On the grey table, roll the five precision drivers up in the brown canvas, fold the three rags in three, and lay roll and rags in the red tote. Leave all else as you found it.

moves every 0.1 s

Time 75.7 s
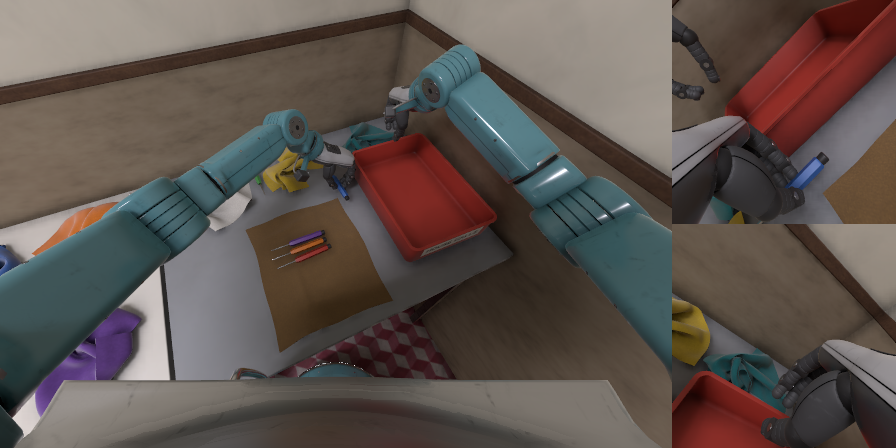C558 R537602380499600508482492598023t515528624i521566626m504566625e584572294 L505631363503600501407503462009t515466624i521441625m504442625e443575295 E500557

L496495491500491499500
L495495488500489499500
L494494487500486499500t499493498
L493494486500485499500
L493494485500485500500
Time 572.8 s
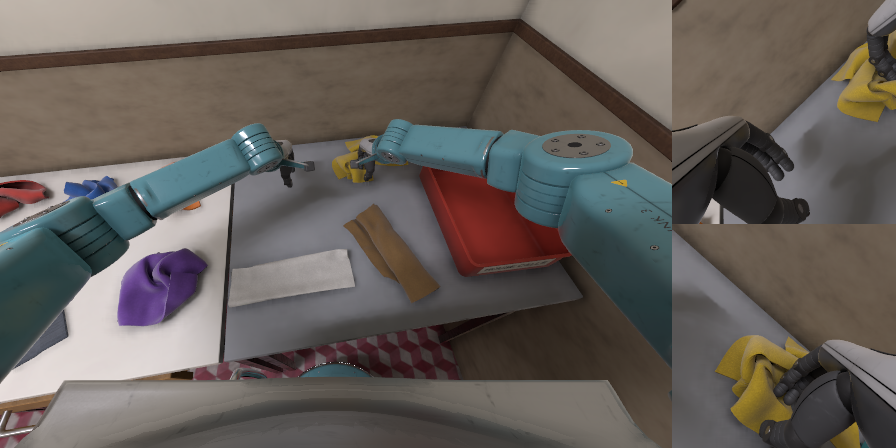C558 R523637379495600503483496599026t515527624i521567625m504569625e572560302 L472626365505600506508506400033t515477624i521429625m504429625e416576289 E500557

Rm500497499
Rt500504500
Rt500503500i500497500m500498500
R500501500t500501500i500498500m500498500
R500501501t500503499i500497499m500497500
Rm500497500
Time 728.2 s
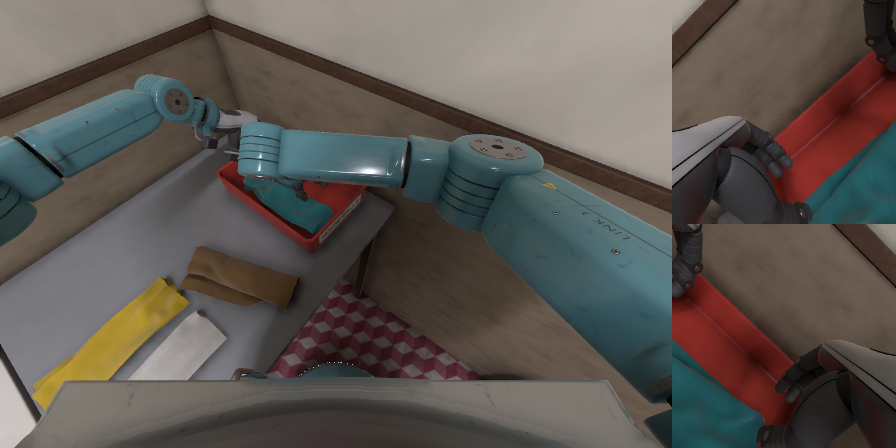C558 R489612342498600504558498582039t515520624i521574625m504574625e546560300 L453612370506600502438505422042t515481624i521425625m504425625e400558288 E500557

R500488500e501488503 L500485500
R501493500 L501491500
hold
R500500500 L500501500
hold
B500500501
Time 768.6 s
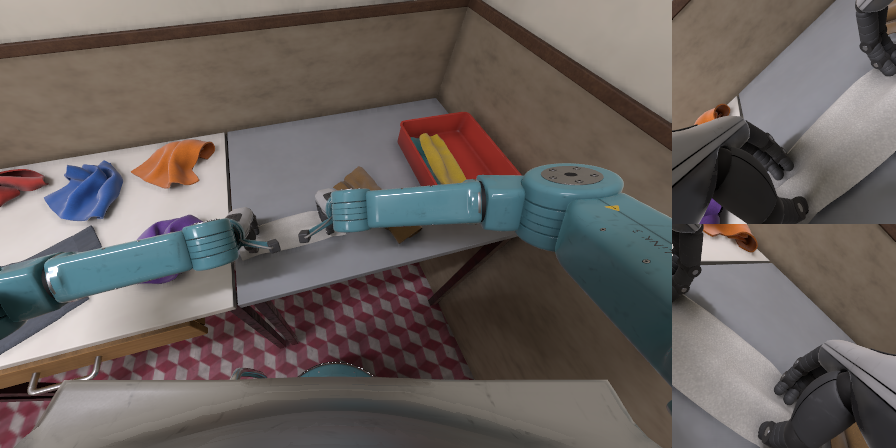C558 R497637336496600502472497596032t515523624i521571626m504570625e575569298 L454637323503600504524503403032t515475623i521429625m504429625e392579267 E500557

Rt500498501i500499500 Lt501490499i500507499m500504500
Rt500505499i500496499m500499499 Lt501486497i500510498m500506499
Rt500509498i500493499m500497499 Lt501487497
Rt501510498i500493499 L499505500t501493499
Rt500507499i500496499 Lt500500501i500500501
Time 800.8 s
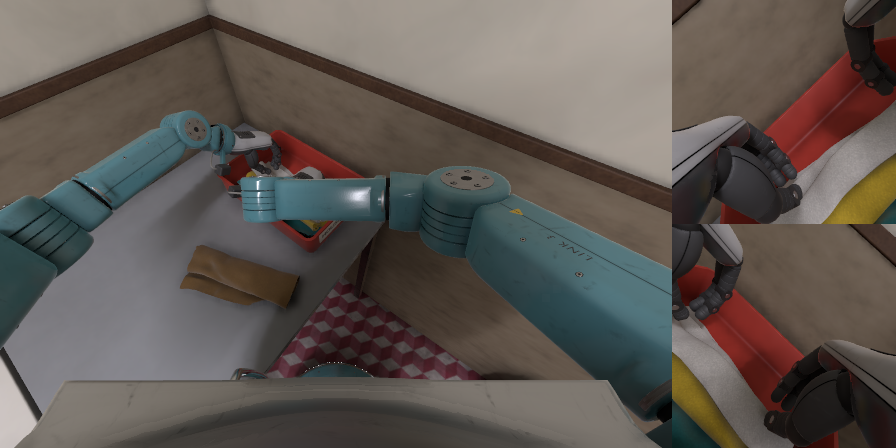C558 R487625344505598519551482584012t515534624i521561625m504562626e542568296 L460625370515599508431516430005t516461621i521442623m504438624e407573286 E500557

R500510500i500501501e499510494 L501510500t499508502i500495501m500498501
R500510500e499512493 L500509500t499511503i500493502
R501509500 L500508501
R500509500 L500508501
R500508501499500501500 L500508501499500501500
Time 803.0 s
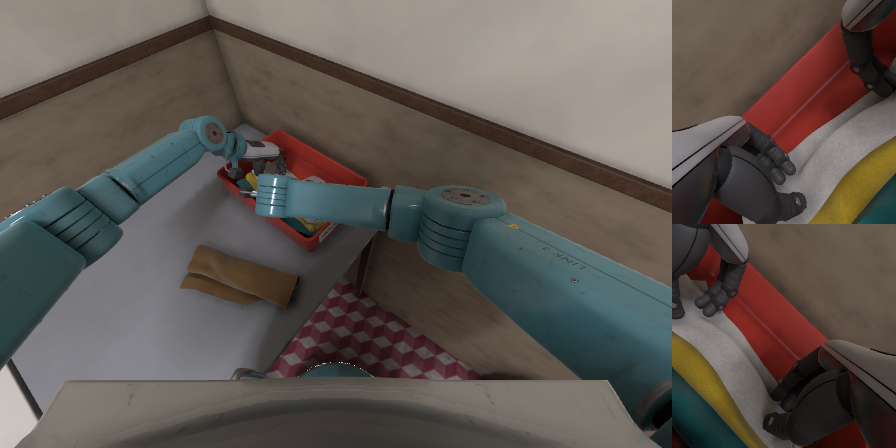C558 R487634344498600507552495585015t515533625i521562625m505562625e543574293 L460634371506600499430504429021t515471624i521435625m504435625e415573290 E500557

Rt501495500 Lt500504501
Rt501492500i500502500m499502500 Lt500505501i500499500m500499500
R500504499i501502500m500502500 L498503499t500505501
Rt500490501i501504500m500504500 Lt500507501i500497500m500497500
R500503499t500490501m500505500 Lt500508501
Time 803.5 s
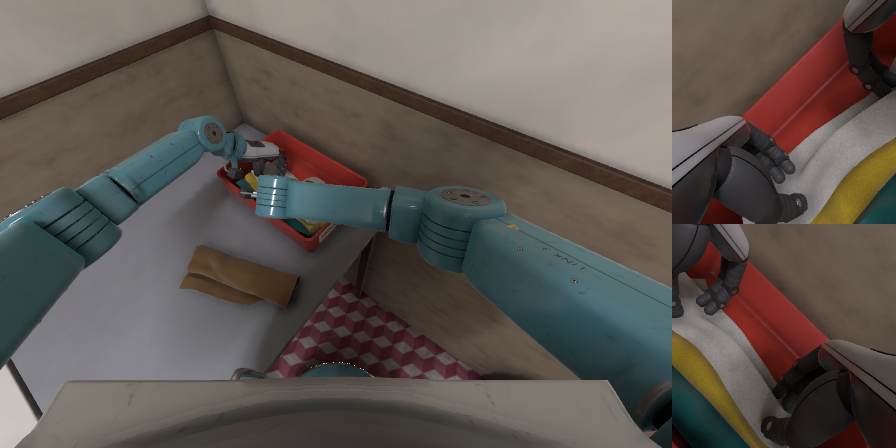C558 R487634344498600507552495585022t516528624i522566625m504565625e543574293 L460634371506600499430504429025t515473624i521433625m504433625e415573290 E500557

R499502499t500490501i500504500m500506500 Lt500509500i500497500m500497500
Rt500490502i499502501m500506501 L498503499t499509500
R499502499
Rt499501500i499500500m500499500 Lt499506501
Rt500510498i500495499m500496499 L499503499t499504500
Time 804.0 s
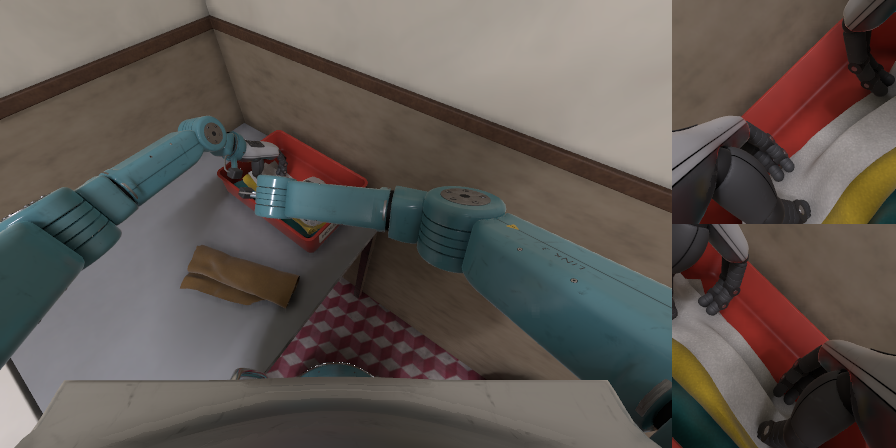C558 R487634344498600507552495585030t516524624i521568625m504570625e542574293 L460634371506600499430504429034t515479624i521431625m504430625e415573290 E500557

Rt500516496i500492498m500494498 Lt500496500i500502500m500501500
Rm500495499 Lt501490498i500505499m500503499
R501502500500500500500t500507498i500497499 Lt501485497i500508498m500504499
Rt500502500 Lt501488497
Rt499495502i500503501m500501501 Lt500498500i499500500m500499500
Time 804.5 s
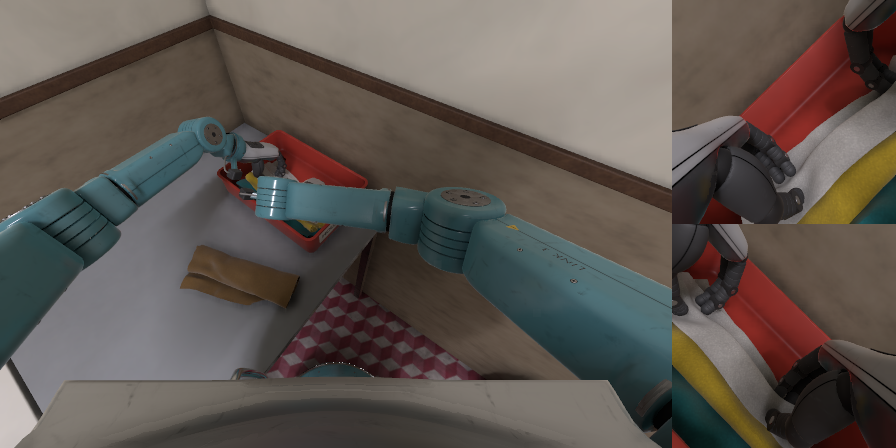C558 R487634343498600507552495585012t516536622i521562624m504565624e543574293 L460635370506600499430504429015t516466621i521438623m504434624e415573290 E500557

Rt499490502i500506501m500504501 Lt499508502i500493502m500496501
Rt499488502i500507501m500505501 Lt499512503i500491502m500495501
R500501500t499489502i500506501 L499501500t499512502
Rt499490502i500503501m500504501 Lt499511502
Lt499509501
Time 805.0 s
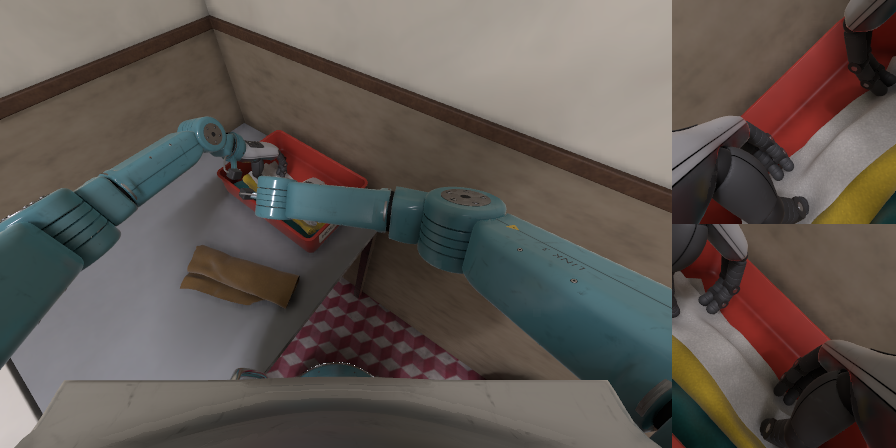C558 R487634343498600507552495585029t516526624i521570625m504570625e543574293 L460634370506600499430504429033t515477624i521429625m504429625e415573290 E500557

Rt499492501m500501500 Lt499507501
Rt499492501i500501500m500501500 Lt499508501i500498500m500498500
Rt499492500
R499502499t499491500i500503500m500502500 L499503499t499508500i500497500m500497500
hold
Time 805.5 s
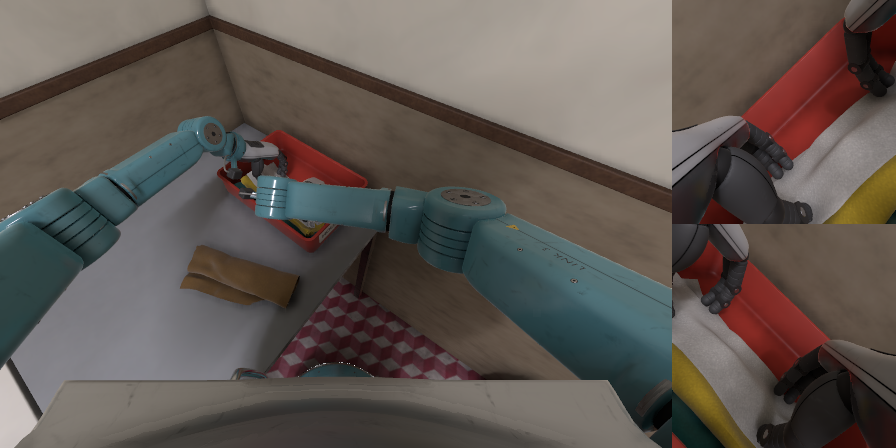C558 R487634343498600507552495585037t516520624i521571625m504572625e543574293 L460634370506600499430504429041t515482625i521426625m504427625e414573290 E500557

L498503499
Ri500502500
Rt498494500i500503500m500502500 L498503499t499504500i500498500m500498500
R499502499t498495500
Ri500501500 Lt499503500i500499500
hold
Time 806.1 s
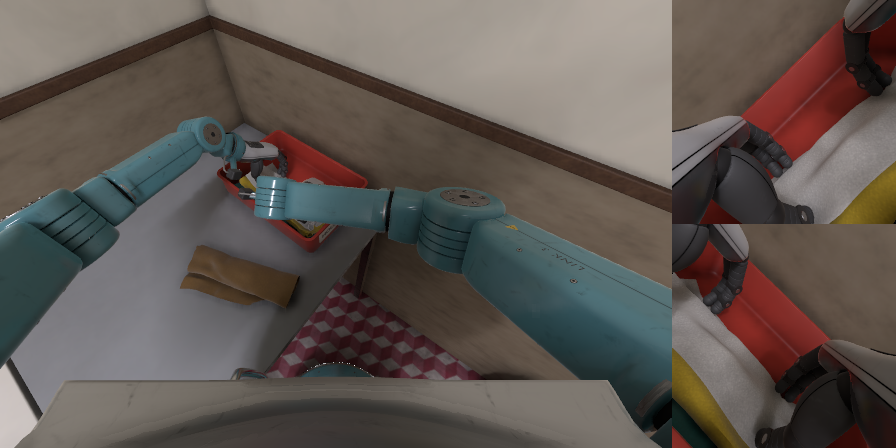C558 R487634343498600507552495585043t515517624i521574625m504574625e542574293 L460634370506600499430504429046t515484624i521424625m504424625e414573290 E500557

Rt498497501 Lt499502501
Rt498498501 Lt499501501
Rt499498500i500499500m500499500 Lt499498500i500502500m500501500
Rt500504499i500496499m500498499 Li500500499m501500500
Rt500508499i500494499m500496499 Li500499500
Rm500497499 Lt499499500i500499500
Rt500505500i500498500
Rt499502500m500499500 Lm499500500
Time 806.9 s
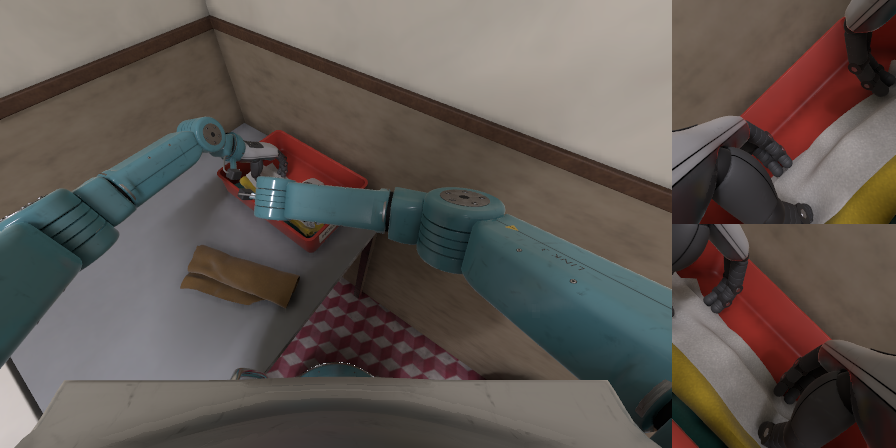C558 R487634343498600507552496585032t516523624i521569625m504571624e542574293 L459634370506600499430504429044t516483624i521424625m505424625e414573290 E500557

Rt499500500
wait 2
Rt499499500 Lt498499500
Rm500500501
Ri500501501
Rt499499500
Rm500499500
R501501500i500499500
R501498500 L499500500
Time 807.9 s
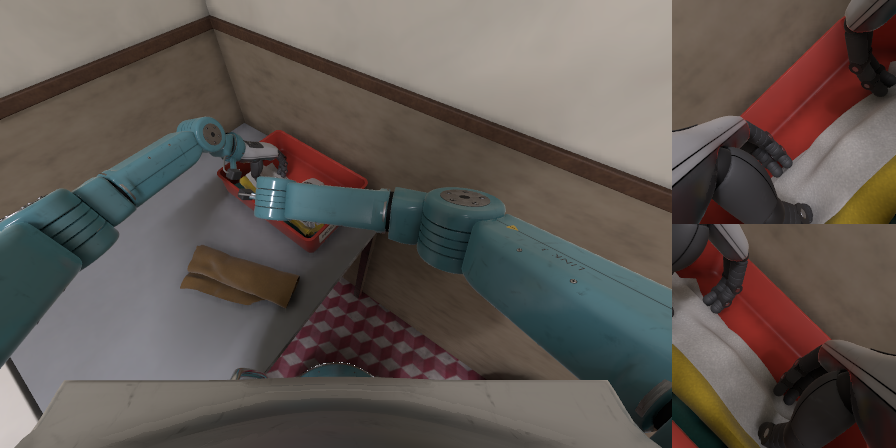C558 R487634343498600507552495585032t516523624i521570626m504570625e543574293 L459634370506600499430503429044t515483624i521424625m504424625e414573290 E500557

R500495501 L499496500
R500490501 L500491500t498499500
R500486500 L500487500t499499500e493492501
R500484500t500497501i500505500m500505500 L500484500t501500500
R500483500t500498501i500504500m500503500 L500483500t501501500
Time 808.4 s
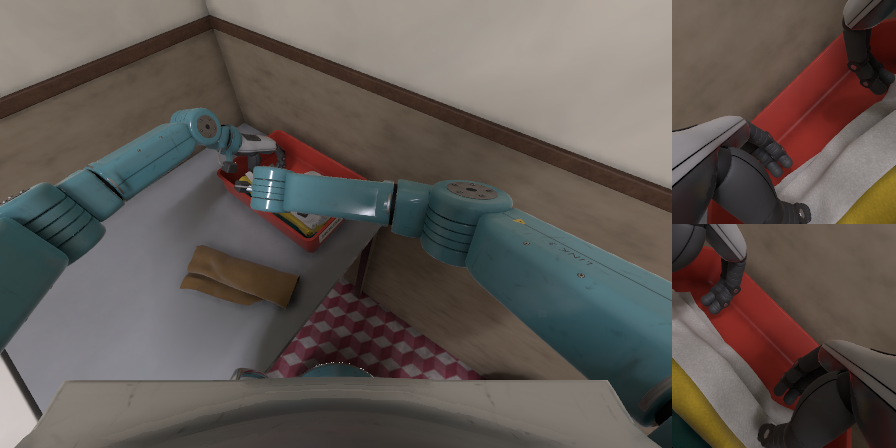C558 R487628343498600507552495585036t515521624i521571626m504572625e544572294 L459628370506600499430504429042t514481624i521424625m504424625e411571289 E500557

R500482501t500497501i500505500m500505500 L500483501
R501483502t500499500i500502500m500502500 L500483501t501502500i500499500m500499500
R502483504499501500500t500498500i500503500m500503500e502489506 L500482502
R503483506498501501500t500499500i500501500m500501500e503485508 L500482504499499501500
R504485507497501501500t500498500i500502500m500502500e504485507 L500484505
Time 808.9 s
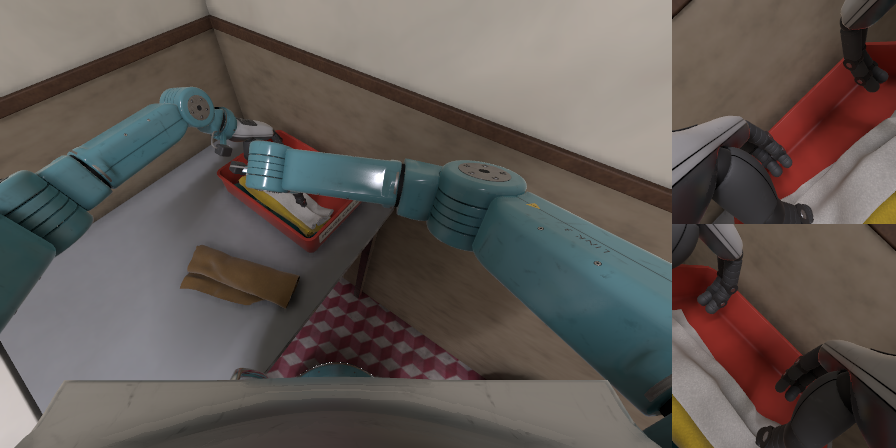C558 R488618345497600505553497585042t515518625i521576626m504576625e545567297 L459619371505600499430503428045t515483624i521423625m504423625e410567291 E500557

R504487507m500501500e503486506 L500486505499499502500
R503489507498500501500t500498500i500502500m500501500e502489505 L499489504499499502500
R503492505i500501500m500501500 L500491503
R502496503499501500500 L500496502499500501500
hold
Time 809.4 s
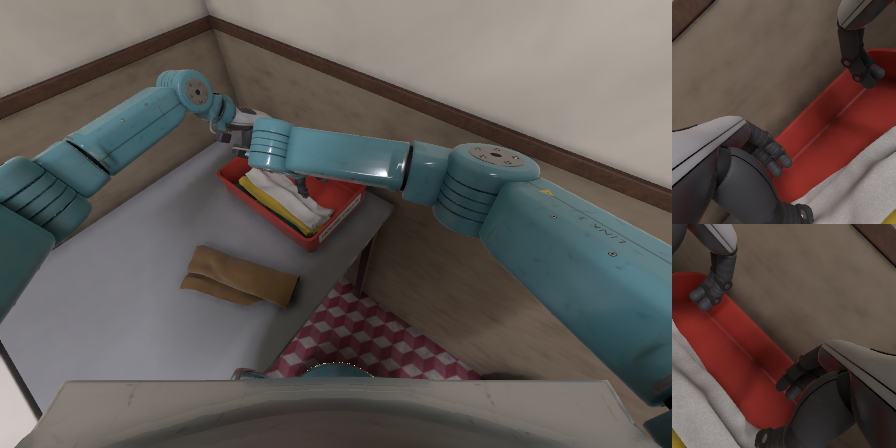C558 R489614347496600503554500584046t515517625i521577626m504577625e547562299 L459614373503600497431500428045t515483624i521423625m504423625e411563293 E500557

R499500500500500500500
R500500500
hold
hold
hold
R498499496500499500500t500499500i500501500m500501500 L498499494500499500500t500501500i500499500m500499500
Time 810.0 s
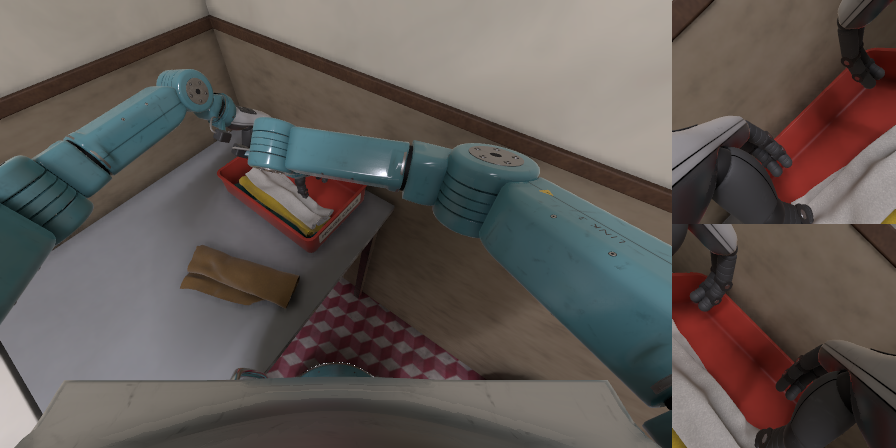C558 R489614347496600503554500584046t515517625i521577626m504577625e547562299 L459614373503600497431500428045t515483624i521423625m504423625e411563293 E500557

R496499491500498500500t500498500i500502500m500502500 L495498488500498500500t500503500i500497500m500497500
R494498485500497500500t500497500m500502500e501496502 L492498482500497499500
R493498482500497500500i500502500e501492503 L491498478500497499500
R492498479500496500500t501497500i500503500m500503500e500495502 L490498473500497500500t500503500i500497500m500497500
R491498477500496500500i500502500m500502500e499500500 L490498470500496500500
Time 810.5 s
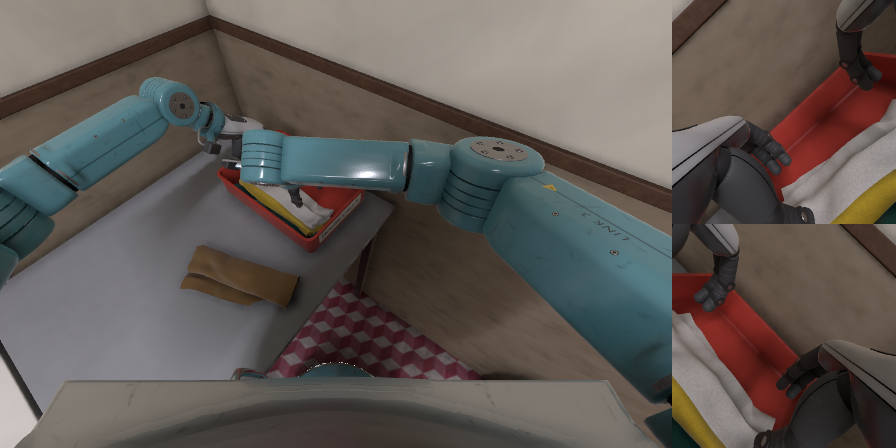C558 R487613341496600503550499587050t515514625i521579626m504579625e547561300 L456613364504600498434501425051t515486624i521421625m504420625e400564285 E500557

R490498476500496500500t500496500i500504500m500504500 L489499469500496499500t500504500i500496500m500496500
R490499476500495500500t500498500i500502500m500502500 L488499470500496499500t500502500i500498500m500498500
R490500476500495500500t500496500i500504500m500504500 L488500471499496500500t500504500i500496500m500496500
R490501475500496500500t500498500i500502500m500502500 L489501470499496500500t500502500i500498500m501498500
R489501475500495500500t500495500i500505500m500505500 L489501470500496500500t500504500i500496500m501496500
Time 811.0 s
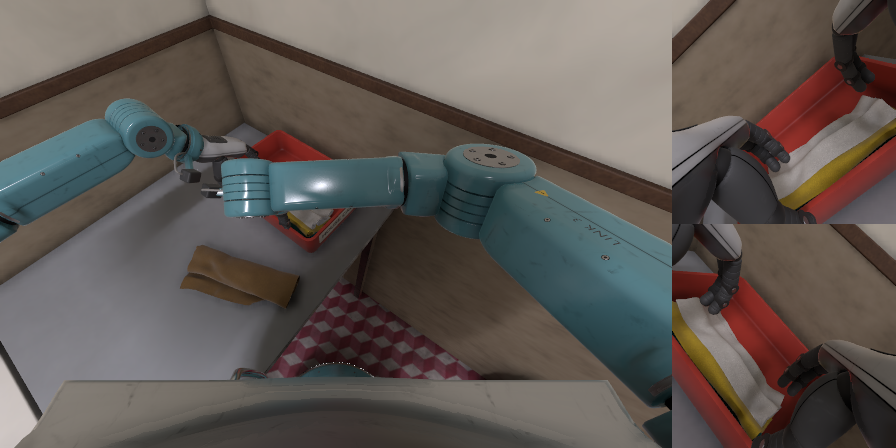C558 R481613326495600503542499591060t515509625i521584626m504584625e546563299 L449613347504600498441501419061t515491624i521415625m504415625e387563273 E500557

R489501476500495499500t500497500i500503500m500502500 L488501469500495499500t500502500i500498500m500498500
R490502476500495500500t500495500i500505500m500505500e492502497 L488502469500495499500t500505500i500496500m500496500
R490503476500496500500m500503500e492502497 L489503470500496500500t500503500i500498500m500498500
R490503476500496500500t500496500i500504500m500505500e491503496 L489503470499496500500t500505500i500496500m500496500
R490504477500496500500t500496500i500503500 L489504471499496499500t500502500
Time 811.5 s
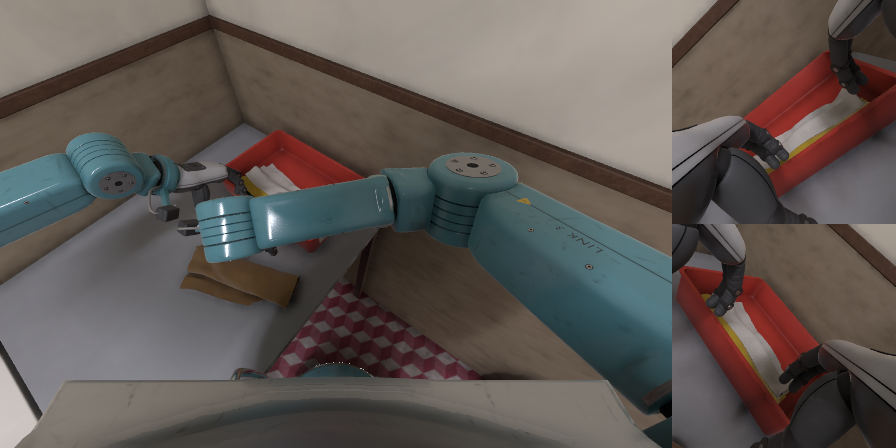C558 R476614315496600503535498594070t515504625i521590626m504589625e541565297 L444614332505600500447502415069t515495624i521412625m504412625e377560259 E500557

R491505477500495500500t500496500i500503500m500504500 L489504471500496499500t500504500i500495500m500495500
R491506478500495500500t500496500i500503500m500503500 L489506471500496500500i500497500m500497500
R491509478500496500500i500503500m500503500e491512492 L489509472500496500500t500504500i500496500m500496500
R491512480500496500500t500497500i500504500m500503500e492518488 L490512473500497500500
R493514481500496500500e494521487 L491514475500497500500t500504500i500497500m500497500
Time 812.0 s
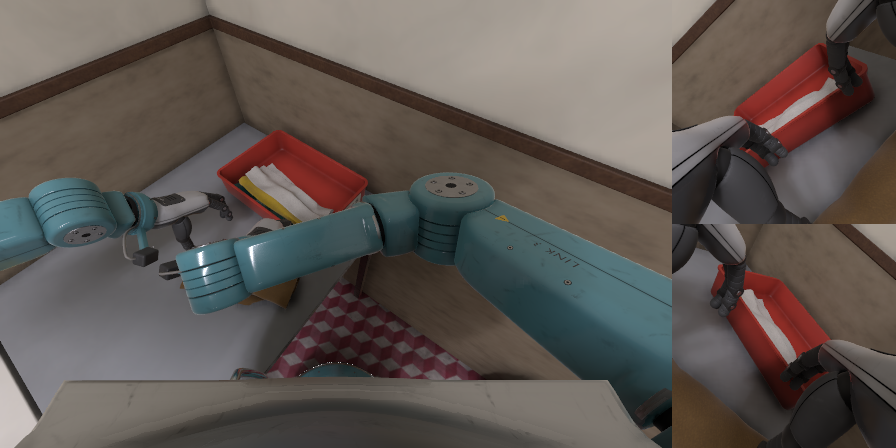C558 R471617303495600503527498596080t515499625i521594626m504594625e537570293 L438617317506600500454503411079t515500624i521406625m504406625e371554246 E500557

R494513483501497500500t500498500i500502500m500503500e495520486 L492514478500497500500i500497500m500497500
R495511487500498500500e495517488 L493512483499498500500
R496509491500498500500e497511491 L495509487499498500500
R498505495e498506495 L498505493
R499502498
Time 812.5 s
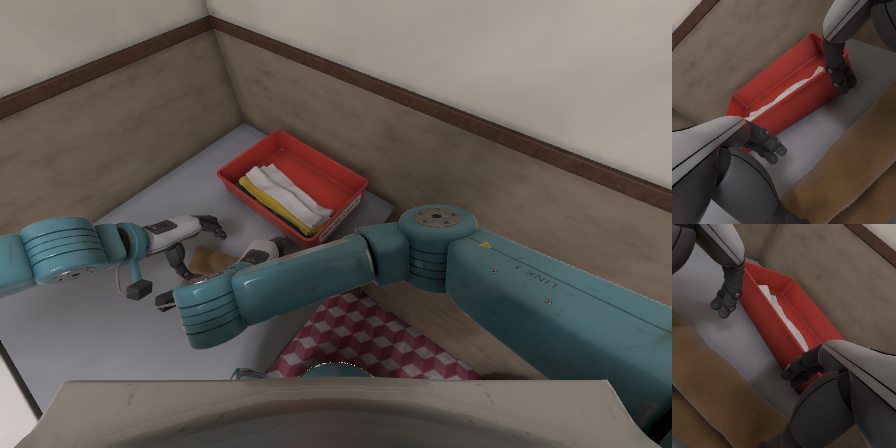C558 R468623295495600504522497598086t515497625i521597626m504598626e536578288 L434623307506600500458502409086t515503624i521402625m504403625e369551241 E500557

hold
hold
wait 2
R500503500t500501500 L499504500i500501500
R500507500t500505501i499497501m500498500e501508495 L499508500
R500511500t501500500i499500500m501500500e502512493 L500511500t500496500i500503500m500502500
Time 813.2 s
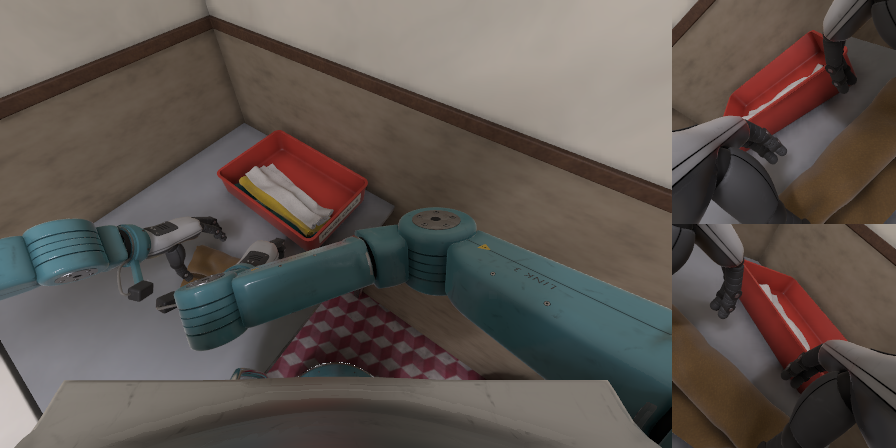C558 R468625295495600504522497598084t515498625i521597626m504597625e536579287 L434625307505600500458502409086t515503624i521403625m504403625e369551241 E500557

R500514500t500504501i500497500m500498500e502512492 L501513500t500498500i500502500
R500516500t500498499i500501499e502513490 L500516500t500497500i500502500
R501518500t500499500m500499500e503515488 L500517500t500493501i500505501m500504500
R501517500t500504500i500498500m500498500e503514489 L500517499t500499500i500501500m500501500
R500515500t500501500i500498500e502512491 L500515499t500501500i500499500
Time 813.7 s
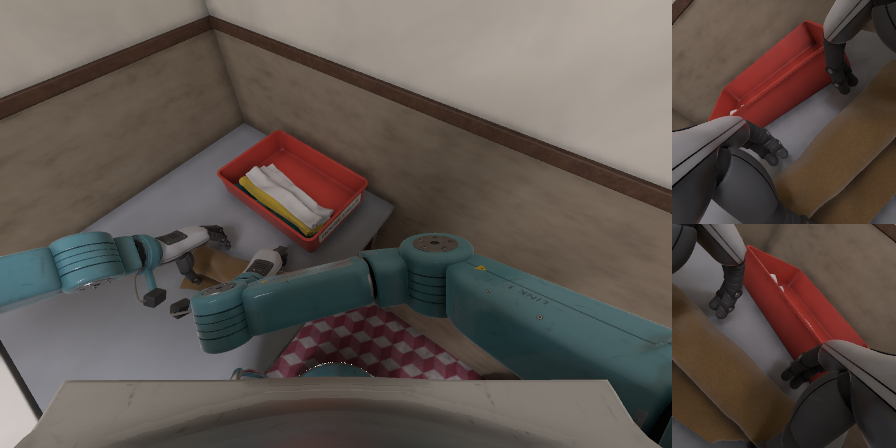C558 R468633296495600504522497598082t515499625i521596625m504596625e537586282 L434633307506600500458502409075t515497625i521408626m504406625e371556242 E500557

R500512499t500502500m500499500e501509492 L500512500i500498499m500499500
R500509500t500498499m500499500e501507493 L500509500
Rt500501500i500498500m500499500e500504496
R500501500t500508501i500494501m500496500
Rt500499500i500501500m500499500 L500501500
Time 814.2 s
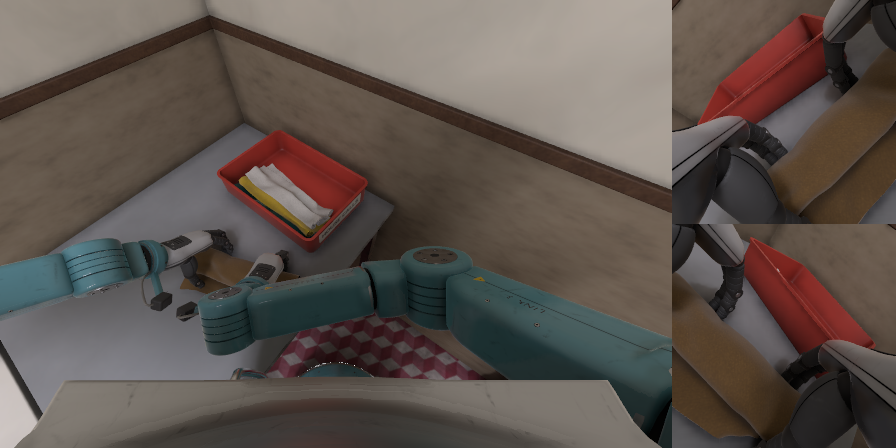C558 R468637295495600504522498598077t515501625i521592626m504593625e537589279 L434637307506600500458502409079t515500625i521406625m504406625e371558242 E500557

R500501500i500502500m500501500
Rt500497499m500502500
Rt500500499i500497500m500495500 Lt500497499i500506500m500505500
Rt500502500m500495500 Li500507500
Rt500504500m500495500 Lt500496500i500507500m500505500
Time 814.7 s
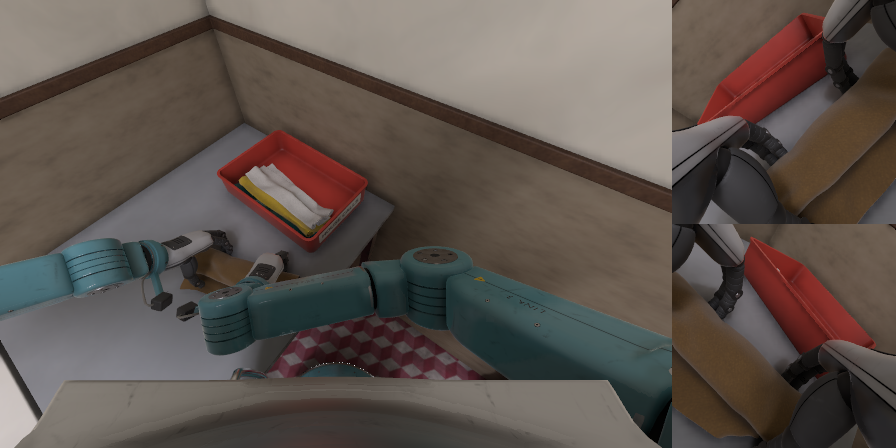C558 R468637295495600503522498598075t515501624i521591626m504590625e538589279 L434637307505600500458502409074t515499624i521411625m504409625e371558242 E500557

Rt500505500i500497500m500495500 Lt500493500i500506500m500505500
Ri500497500m500495500 Li500506500m500505500
Rt500505500m500495500 Li500506500m500505500
Rt500505500i500497500m500495500 Lt500494500i500506500m500505500
Rt500505500i500497500m500495500 Lt500494500i500505500m500505500
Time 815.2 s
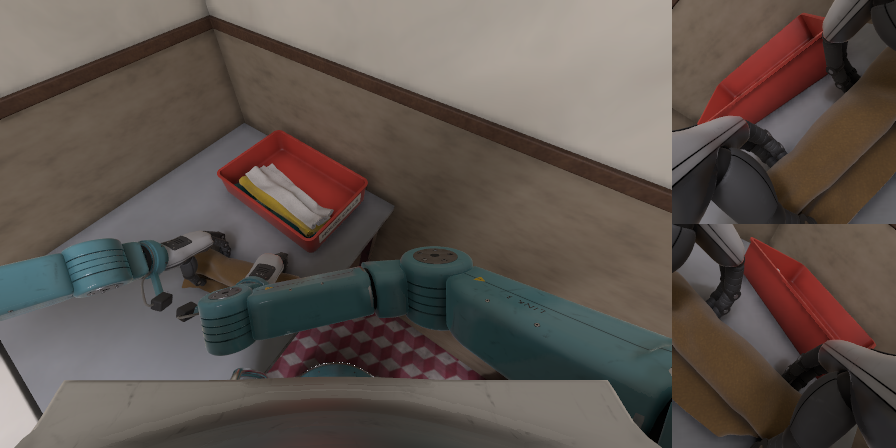C558 R468637295495600503522498598065t515505624i521587626m504584625e538589279 L434637307505600500458502409061t515494624i521419625m504416625e371558242 E500557

Rt500505500i500497500m500495500 Lt501494500i500505500m500505500
Rt500505500i500497500m500495500 Lt501494500i500505500m500505500
Rt500505500i500497500m500495500 Lt501494500i500504500m500505500
Rt500505500i500496500m500495500 Lt500494500i500504500m500505500
Rt500505500i500496500m500495500 Li500504500m500505500
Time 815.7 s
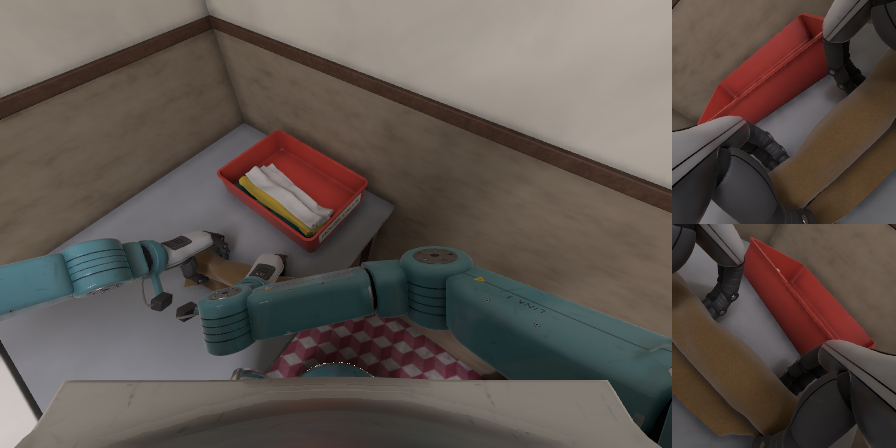C558 R468637295495600503522498598055t515510624i521582626m504577626e538589279 L434637307505600500458502409047t515487624i521426625m504424625e371558242 E500557

Rt500505500i500496500m500495500 Lt500495500i500504500m500505500
Rt500505500i500495500m500494500 Lt500495500i500504500m500505500
Rt500505500i500495500m500494500 Li500504500m500505500
Rt500505500i500494499m500494499 Lt500496500i500504500m500505500
Rt500505500i500494499m500494499 Lt500495500i500505500m500505500
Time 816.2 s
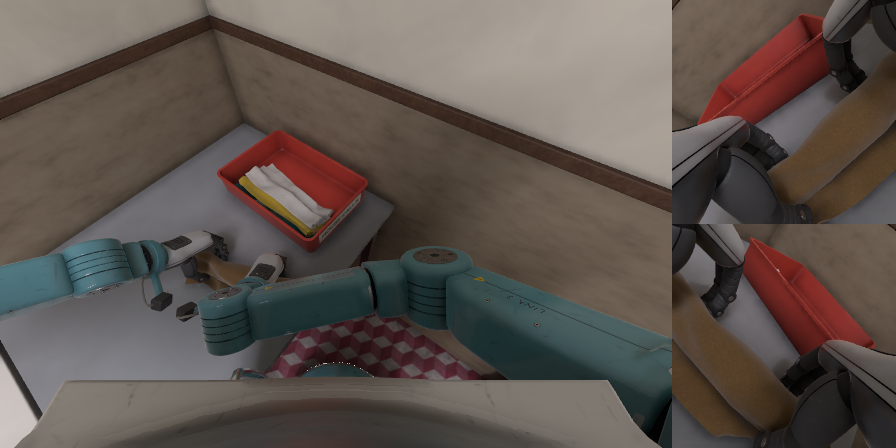C558 R468637295495600504522498598044t515514624i521575626m504571626e538589279 L434637307505600500458502409037t515483624i521431625m504431625e371558242 E500557

Rt500505500i500494500m500494500 Li500505500m500505500
Rt500505500m500495500 Lt500495500i500505500m500506500
Rt500506500i500496500m500494500 Lt500494500i500506500m500506499
Rt500501500i500494500m500494499 Lt500499500i500506500m500507499
Ri500494500m500494500 Li500507499m500507499
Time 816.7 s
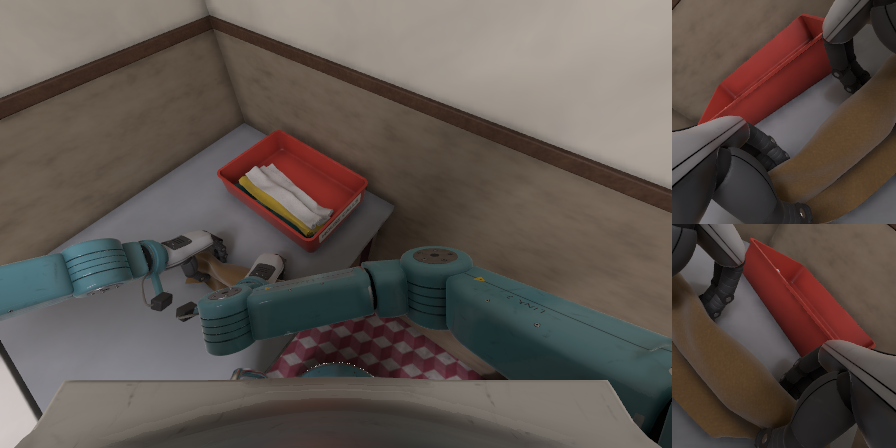C558 R468637295495600504522498598035t515517625i521568625m504564626e538589279 L434637307506600500458502409032t515482625i522436626m504436626e371558242 E500557

Ri500495500m500494500 Li500508499m500506499
Ri500494500m500494500 Li499507500m500505500
Ri500494500m500494500 Li499506500m500505500
Ri500494500m500494500 Li500507499m500505500
Ri500493499m500494499 Li500508499m500505500
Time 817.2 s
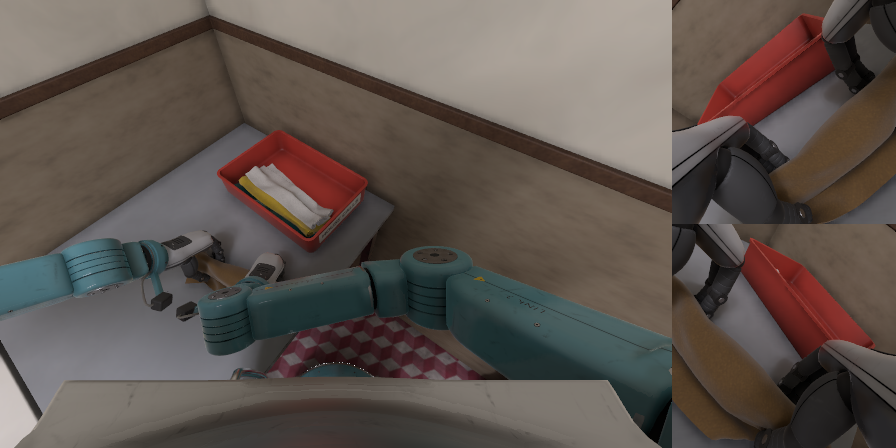C558 R468637296495600504522497598029t515515624i521560626m504557626e537589279 L434637307505600500458502409023t515482624i521444626m504444626e371558242 E500557

Ri500493499m500493499 Li500507499m500506500
Ri500493499m500494499 Li500507499m500506500
Ri500494500m500494500 Li500506498m500506499
Ri500494500m500494500 Lt501491499i499505498m500502498
Ri500494499 Lt501484498i499508497m500503498
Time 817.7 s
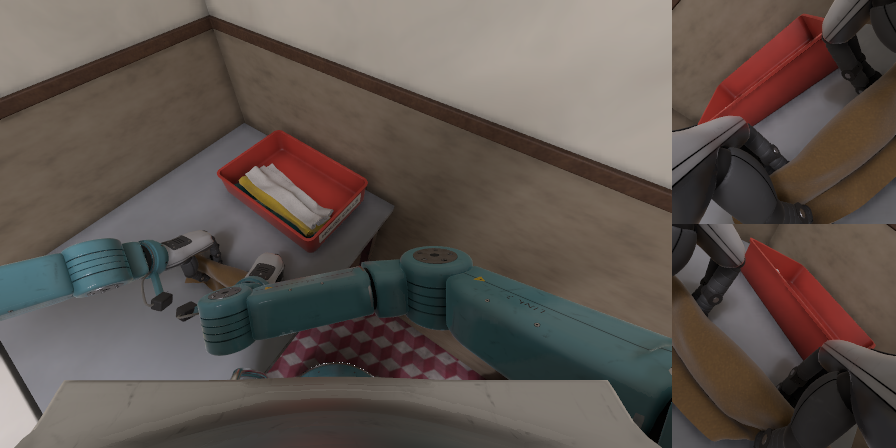C558 R468637296495600504522497598022t515515625i521553626m504550626e537589279 L434637307506600500458502409017t515483624i521451625m504451625e371558242 E500557

Rt501508500i500496499m500498499 Lt502479496i498510496m500504497
Rt501515499i499493498m500497498 Lt501482496i499510496
Rt501521497i499490496m500495497 Lt501485497i499509496m500505498
Rt501523496i499487495m501493497
Rt501522496i499487495 Lt501485497i498510496m501505499
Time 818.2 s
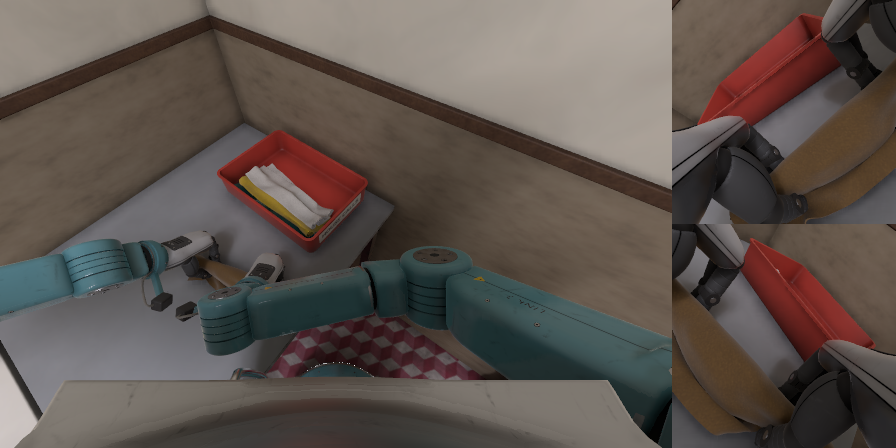C558 R468636296495600504522498598016t515518625i521549625m504548626e537589279 L434637307505600500458502409005t515473624i522454624m504454624e371558242 E500557

Rt501523495m501493497 Lt501483496m501505499
Rt501524495i498488495
hold
Lm500504498
Rt501525495
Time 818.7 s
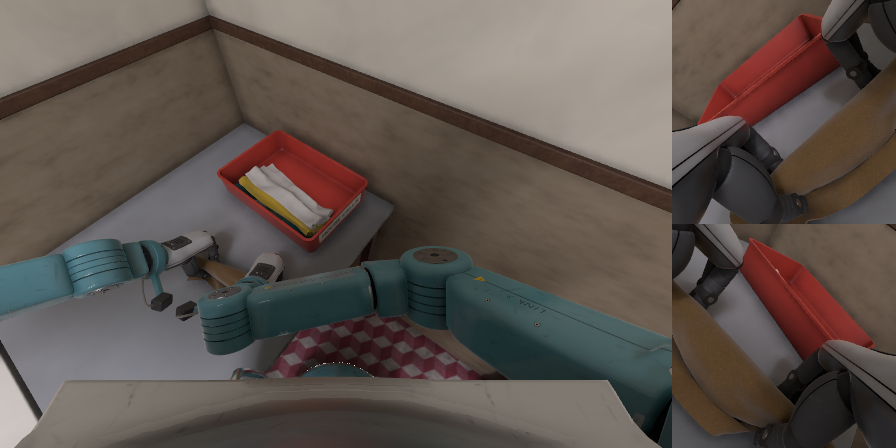C558 R468636296495600504522498597015t516517625i524548625m504546625e537589279 L434637307505600500458502409005t515474624i521454624m505455625e371558242 E500557

hold
hold
R500501500t501526495 L499500501
R500499500e500504496 L499498501
R500497499e500505494 L500495501
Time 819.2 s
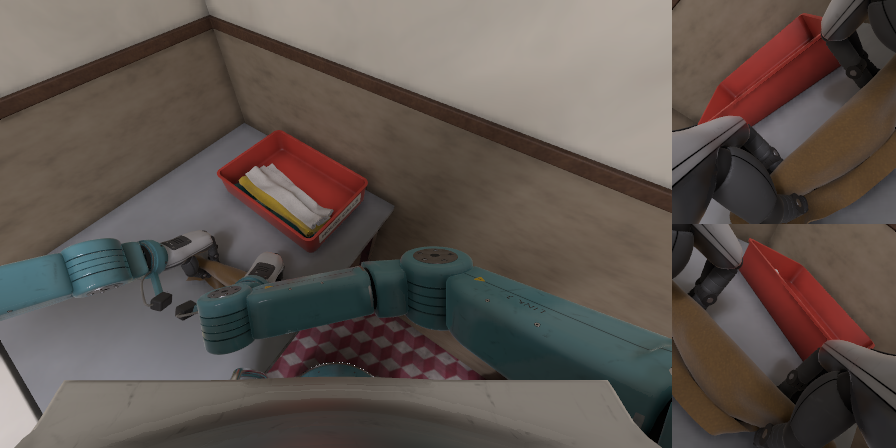C558 R468636296495600503522498597015t516517625i524548625m504546625e538590278 L434636307505600500458502409004t515474624i521454624m504455625e371558242 E500557

R500495499e500504496 L500493500t501485496i499509496m500503498
R500493500e500501499 L500492500t501487498i499507497m500502499
R500492500 L500492500t501488498
R500491500 L500491500t501486497
R500491500 L500492500t501491498i500505498m500501499
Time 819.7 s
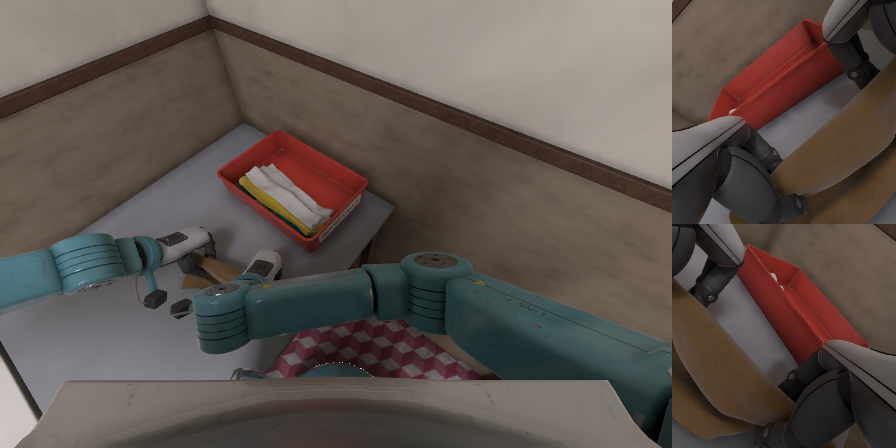C558 R468632295495600504522497597014t516518625i524548625m504547626e537590278 L434632307505600500458502409005t515474624i520454624m504455624e370555242 E500557

R500492500 L500492501
R500493500 L500493501
R500494500 L500494500
R500496500 L500496500m501501500
L500498500t501490498
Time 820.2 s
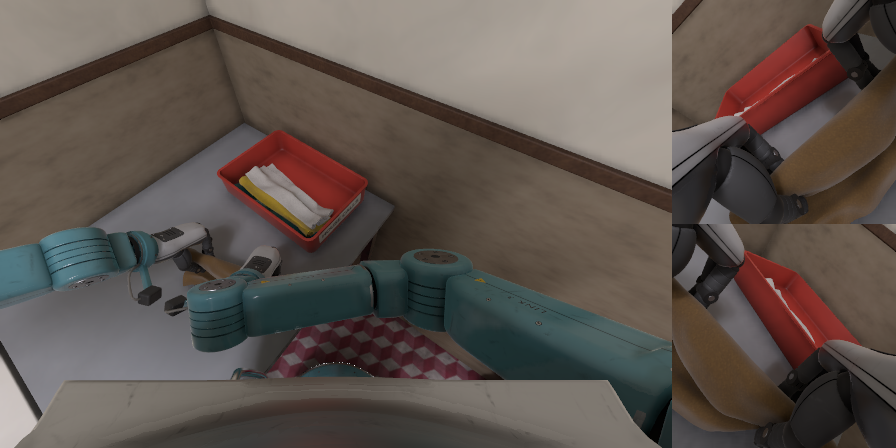C558 R468629296495600504522497597014t516518625i524548625m504547626e537589279 L434629307505600500458502409005t515474624i521454624m504455624e370554241 E500557

hold
hold
R500497499 L500497500
R500494500 L500494500
R500489500500500500500 L499489501
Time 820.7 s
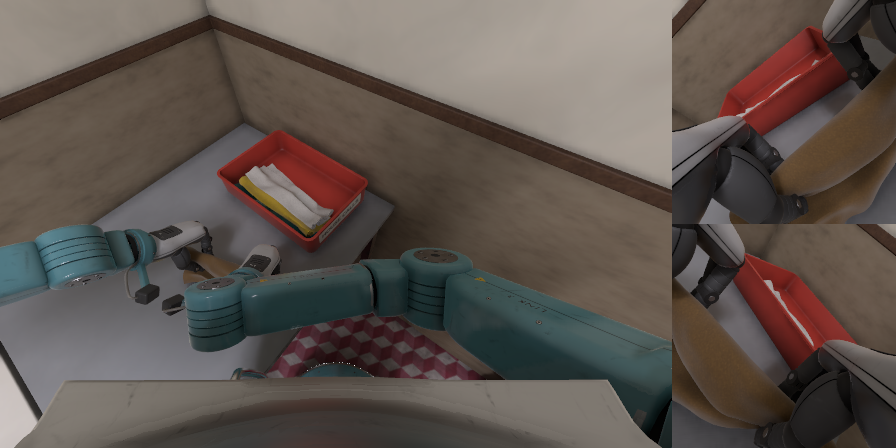C558 R468628295495600504522497597014t516518625i524548625m504547626e537589279 L434628307505600500458502409005t515474624i521454624m505455625e370553241 E500557

R499485500e496488510 L499485501500501499500
R498482501500501500500e494471524 L499482502t501489498i499505498m500502499
R499482501e494465526 L499482503500501500500t501487498i499506498
R499482501500501499500e494469520 L499482503500501500500
R499483501e494473515 L499483503500501500500
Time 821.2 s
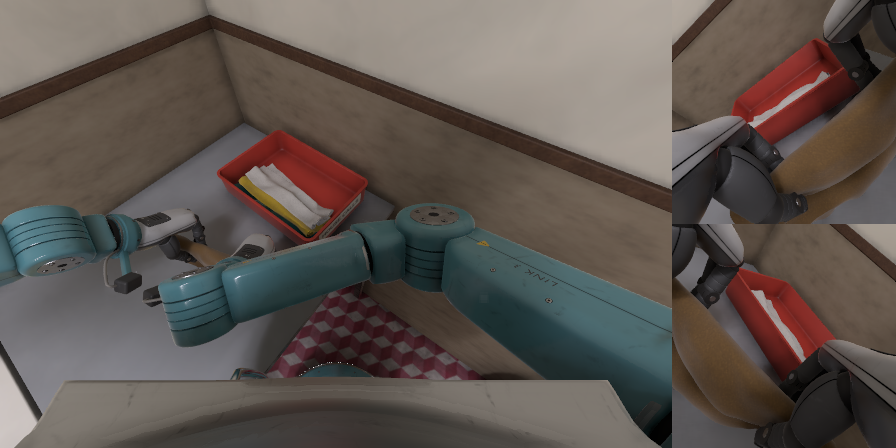C558 R467618296496600505524497597014t516518625i524548625m504547626e534576288 L434618308506600500457503410004t515473624i521453625m505454625e369548240 E500557

R499483502499501500500e495475512 L499483503500501500500t501487497i499508497m500503498
R498484502e496477510 L499484504500502500500t501485496i498509496m500504498
R498484502499501500500e495480508 L499485504t501484495i498511495
R498485502e496481507 L499485505500502500500t502483495m500505497
R499485504500501500500e497483506 L500485507500502500500
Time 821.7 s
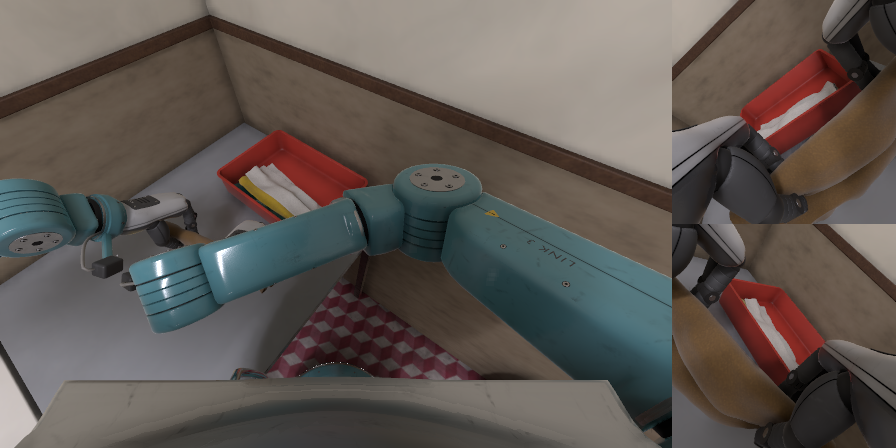C558 R467610297496600504526498596014t516518625i524548625m504547626e531565293 L433610310506600500454503411004t515473624i522454624m504455624e368545239 E500557

R500486505500502500500e498484505 L500486508500502500500
R500486507500502500500e499485505 L501486509500502500500m501504498
R500486508500502500500e499486504 L502486511500503500500
R501487509500502500500e500487504 L502487512500503500500
R502487510500503500500e501488504 L503487514500503500500
